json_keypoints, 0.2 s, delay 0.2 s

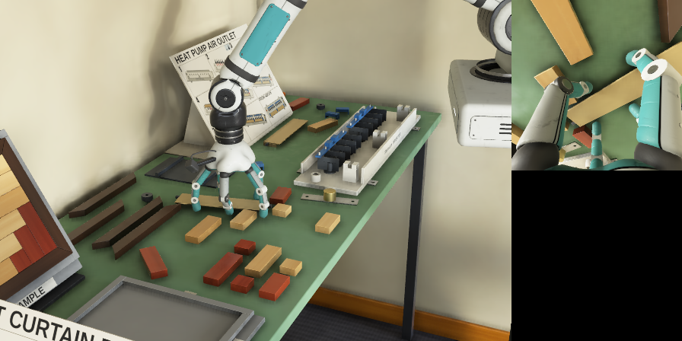R 613 87 19, -1 -1 -100, -7 -100 1, 90, tips 0 -24 147, 74 -24 147, 40 54 146, -39 54 147, -74 -24 147. Base. Camera 284 1420 688, 19 -90 -40, -98 -19 -3
{"arm": {"points": [614.2, 87.3, 138.7, 617.5, 141.4, 18.4, 609.5, 31.8, 19.1], "thumb": [0.0, -24.2, 146.6], "index": [73.6, -23.9, 146.7], "middle": [39.8, 54.3, 146.4], "ring": [-39.5, 54.4, 146.6], "little": [-73.7, -23.8, 146.6]}, "base": [0.0, 0.0, 0.000]}

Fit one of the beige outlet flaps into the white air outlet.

{"arm": {"points": [613.8, 87.2, 137.3, 616.7, 135.5, 17.0, 609.5, 37.4, 17.7], "thumb": [0.0, -20.2, 146.6], "index": [73.9, -23.9, 146.7], "middle": [35.8, 49.3, 146.4], "ring": [-35.5, 48.4, 146.6], "little": [-73.9, -23.8, 146.6]}, "base": [-0.1, 0.1, 0.000]}
